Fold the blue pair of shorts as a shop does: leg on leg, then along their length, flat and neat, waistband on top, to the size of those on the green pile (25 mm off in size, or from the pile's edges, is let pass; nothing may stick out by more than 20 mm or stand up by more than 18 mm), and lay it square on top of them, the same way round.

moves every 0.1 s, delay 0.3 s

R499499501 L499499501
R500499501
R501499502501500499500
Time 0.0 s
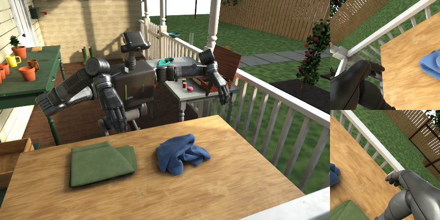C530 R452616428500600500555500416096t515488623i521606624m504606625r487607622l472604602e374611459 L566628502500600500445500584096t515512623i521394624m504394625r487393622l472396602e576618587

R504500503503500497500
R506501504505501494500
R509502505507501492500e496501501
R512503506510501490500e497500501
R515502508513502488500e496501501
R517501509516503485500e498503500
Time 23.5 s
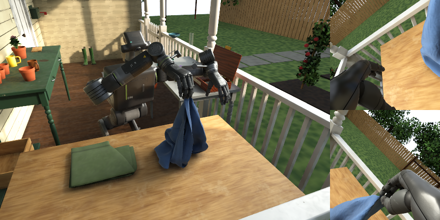C530 R522594448525592472562462432000t513545622i521556626m503556625r488550622l472552610e426597462 L566628502500600500445500584096t515512623i521394624m504394625r487393622l472396602e576618587

R490472503497501496500e495486505
R491472503496501496500
R491472504496501496500
R491472504496501496500
R491472504496500497500
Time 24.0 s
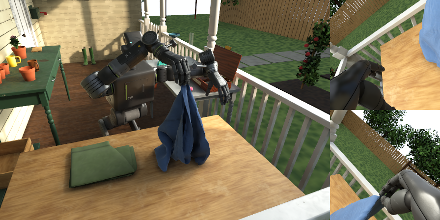C530 R518580450531589465559454434000t513546622i521556626m503556625r488550622l472552610e423591464 L566628502500600500445500584096t515512623i521394624m504394625r487393622l472396602e576618587

R491472503496500497500
R491474503497501496500
R491476503497501496500
R493481503497500497500
R495486502
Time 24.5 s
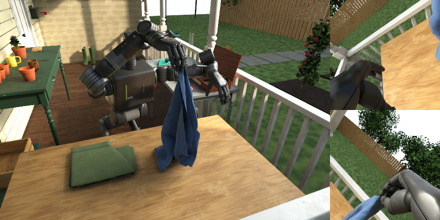C530 R514566451535584459555446437000t513546622i521556626m503556625r488550622l472552610e422585467 L566628502500600500445500584096t515512623i521394624m504394625r487393622l472396602e576618587

R496492501
hold
R498498500
hold
hold
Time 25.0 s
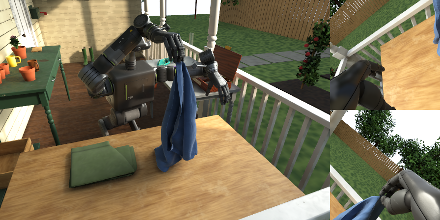C530 R513560452537582457554443438000t513546621i521556626m503556625r488550622l472552610e422583468 L566628502500600500445500584096t515512623i521394624m504394625r487393622l472396602e576618587

hold
hold
hold
hold
hold
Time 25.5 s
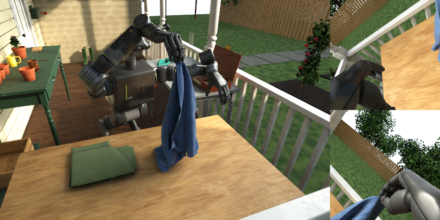C530 R513560452537582457554443438000t513546622i521556626m503556625r488550622l472552610e422583468 L566628502500600500445500584096t515512623i521394624m504394625r487393622l472396602e576618587

hold
hold
hold
hold
hold
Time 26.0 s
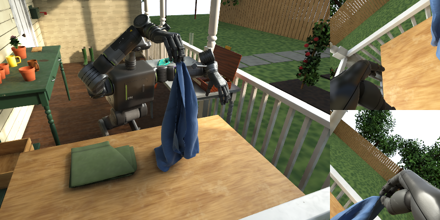C530 R513560452537582457554443438000t513546621i521556626m503556625r488550622l472552610e422583468 L566628502500600500445500584096t515512623i521394624m504394625r487393622l472396602e576618587

hold
hold
hold
hold
hold
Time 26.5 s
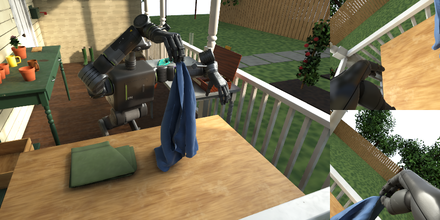C530 R513560452537582457554443438000t513546621i521556626m503556625r488550622l472552610e422583468 L566628502500600500445500584096t515512623i521394624m504394625r487393622l472396602e576618587

hold
hold
hold
hold
hold
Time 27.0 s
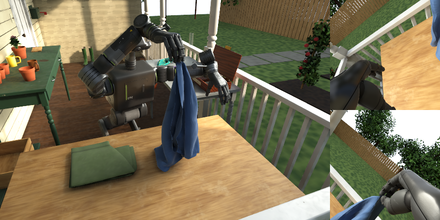C530 R513560452537582457554443438000t513546621i521556626m503556625r488550622l472552610e422583468 L566628502500600500445500584096t515512623i521394624m504394625r487393622l472396602e576618587

hold
hold
hold
hold
hold
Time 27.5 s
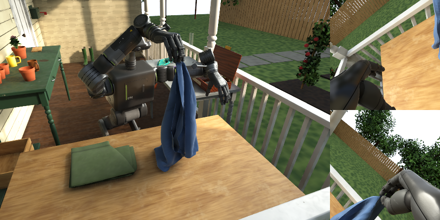C530 R513560452537582457554443438000t513546621i521556626m503556625r488550622l472552610e422583468 L566628502500600500445500584096t515512623i521394624m504394625r487393622l472396602e576618587

hold
hold
hold
hold
hold
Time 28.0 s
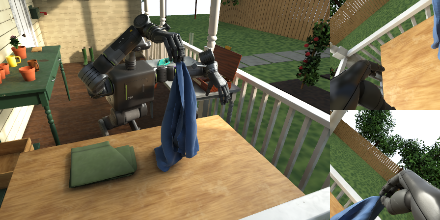C530 R513560452537582457554443438000t513546621i521556626m503556625r488550622l472552610e422583468 L566628502500600500445500584096t515512623i521394624m504394625r487393622l472396602e576618587

hold
hold
hold
hold
hold
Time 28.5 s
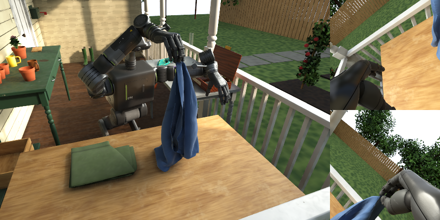C530 R513560452537582457554443438000t513546622i521556626m503556625r488550622l472552610e422583468 L566628502500600500445500584096t515512623i521394624m504394625r487393622l472396602e576618587

hold
hold
hold
hold
hold
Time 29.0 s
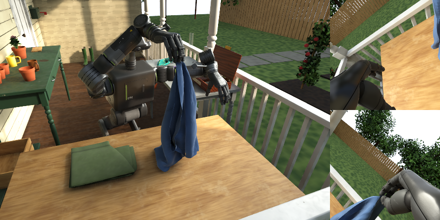C530 R513560452537582457554443438000t513546622i521556626m503556625r488550622l472552610e422583468 L566628502500600500445500584096t515512623i521394624m504394625r487393622l472396602e576618587

hold
hold
hold
hold
hold
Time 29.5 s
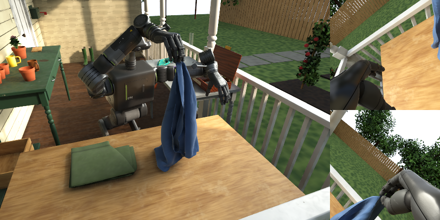C530 R513560452537582457554443438000t513546622i521556626m503556625r488550622l472552610e422583468 L566628502500600500445500584096t515512623i521394624m504394625r487393622l472396602e576618587

hold
hold
R497495502 L498495501
R497488503499500499500e505497501 L498488501e498498496
R496480503e508493502 L497480502499500499500e496494495
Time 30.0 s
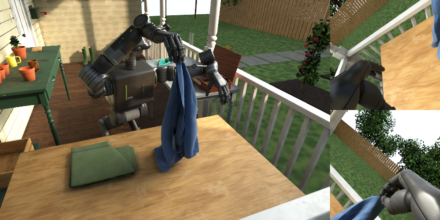C530 R513560452537582457554443438000t513546622i521556626m503556625r488550622l472552610e422583468 L566628502500600500445500584096t515512623i521394624m504394625r487393622l472396602e576618587

R496473504e509488504 L497475502e495488496
R497472502e510485507 L497473502e494484495
R498471501e510484508 L499471500e494482494
R499475499e507484507 L499474499e494482495
R499478499e505484505 L499478499e495483497
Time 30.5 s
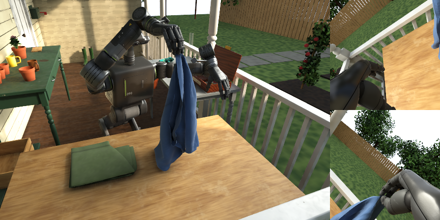C530 R512550453538581456554442439000t513546621i521556626m503556625r488550622l472552610e425578470 L566618503501600499445501584096t515512623i521394624m504394625r487393622l472396602e574614585

R499478500e504484505 L499479500e495483499
R498477501e504483505 L498478500e495482499
R498477500e504483505 L499477501e495481499
R498476499e505482506 L499477500e495481498
R499478499e505483505 L499478499e496483497
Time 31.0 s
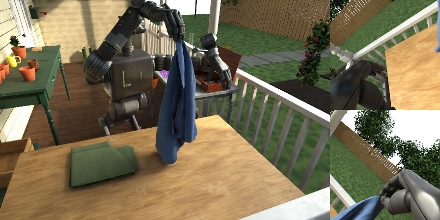C530 R512538453538582456554442439000t513546622i521556626m503556625r488550622l472552610e428569473 L566606502500600500445501584096t515512623i521394624m504394625r487393622l472396602e571604584

R499480499e505484505 L498479499e496484496
R498481500e505486504 L498482500e496486497
R498481500e506487504 L499482500e496487497
R499481500e507488504 L499482500500500500500e496487496
R499486499e507492502 L499486500e496490496
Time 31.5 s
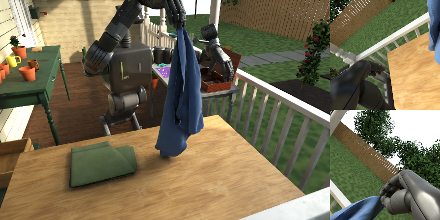C530 R513529452538582456554442439000t513546621i521556626m503556625r488550622l472552610e429563475 L566596502500600500445500584096t515512623i521394624m504394625r487393622l472396602e569597583

R499493500501501500500e507497501 Le497496496
R498498500e507501501
R498500500500500500500e503503500
L498498501500500500500
hold
